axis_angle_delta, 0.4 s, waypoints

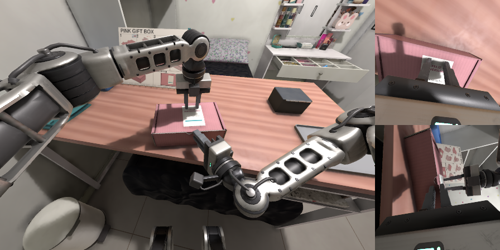R 375 -32 72, 88 46 -12, 10 6 99, 13. L 517 -18 88, 10 1 -99, 7 -100 0, 31. Base. Head 0 46. Camera 120 0 385, 70 0 -72, 0 -100 0

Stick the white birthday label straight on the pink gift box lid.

right position: 0.9 0.0 -1.0; rotation: -0.34 0.70 0.63 0.1
left position: -2.5 -0.2 -0.3; rotation: 0.96 0.15 0.25 0.1; gripper: 3.1
base: 0.0 0.0 0.0
